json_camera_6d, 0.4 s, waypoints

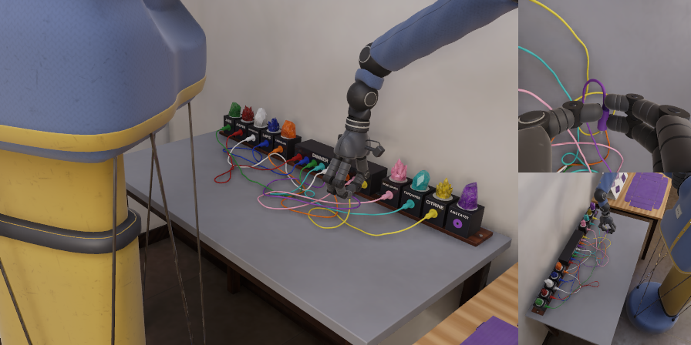R 227 59 1406, -11 94 32, -74 14 -66, 2, tips 0 -14 158, 15 9 160, -15 13 160. Base. Camera 723, 2 -91 -41
{"arm": {"position": [0.227, 0.059, 1.406], "rotation": [0.667, 0.309, -0.678, -0.737, 0.140, -0.661], "gripper": 0.002, "thumb": [0.000, -0.014, 0.158], "index": [0.015, 0.009, 0.160], "middle": [-0.015, 0.013, 0.160]}, "base": [0.000, 0.000, 0.000]}

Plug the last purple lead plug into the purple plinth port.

{"arm": {"position": [0.307, 0.073, 1.379], "rotation": [0.150, 0.399, -0.905, -0.974, -0.097, -0.205], "gripper": 0.000, "thumb": [0.000, 0.006, 0.144], "index": [0.015, -0.009, 0.149], "middle": [-0.015, -0.005, 0.149]}, "base": [0.000, 0.000, 0.000]}
